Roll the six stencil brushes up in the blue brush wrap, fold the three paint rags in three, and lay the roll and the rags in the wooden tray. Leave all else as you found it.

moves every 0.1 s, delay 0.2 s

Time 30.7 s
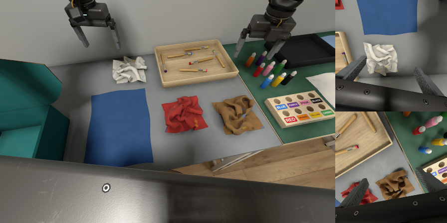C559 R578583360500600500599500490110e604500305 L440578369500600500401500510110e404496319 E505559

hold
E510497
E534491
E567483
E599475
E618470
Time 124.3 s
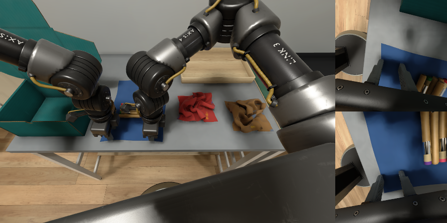C555 R484624311492600500502500600036e535531343 L445624312491600500502501600036e406513306 E486555

hold
hold
hold
hold
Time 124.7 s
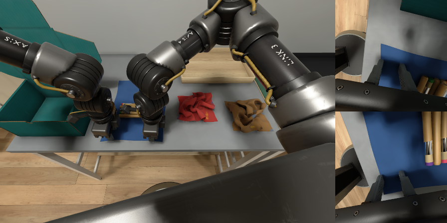C555 R484625311492600500502500600036e535532343 L445625312491600500502500600036e406514306 E486555

R500501499
R500502500 L500502500
hold
hold
R500502500500500500497 L500502500500500500497
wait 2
R500502500500500500496
R500502500500500500508 L500502500500500500497
hold
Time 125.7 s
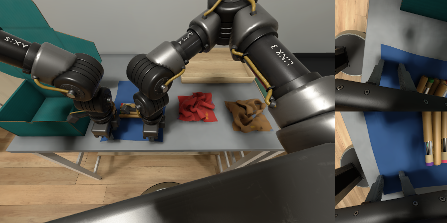C555 R484625311492600500502500600036e535532343 L445625312491600500502500600033e406514306 E486555

R500502500500500500497 L500502500500500500497
hold
R500502500500500500497 L500502500500499500497
hold
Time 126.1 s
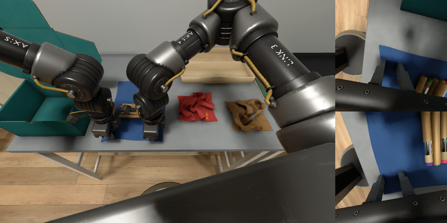C555 R484625311492600500502500600029e535532343 L445625312491600500502500600027e406514306 E486555

R501502501500500500497 L499502500500500500497
hold
R500502500500500500497 L499502500500500500497
R500502500
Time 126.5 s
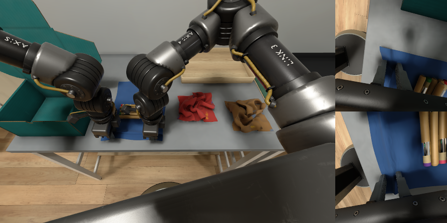C555 R484625311491600500502500600023e535532343 L445625312491600500502500600022e406514306 E486555

R500502500500500500497 L500502500500500500497
hold
R500502501500500500497 L500502500500500500497
hold
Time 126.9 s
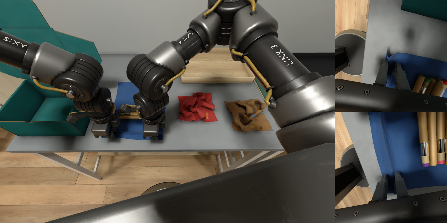C555 R484625311491600500502500600018e535532343 L445625312492600500502500600016e406514306 E486555

R500502500500500500497 L499502500500500500497
hold
R501502500500500500497 L499502500500500500497
hold
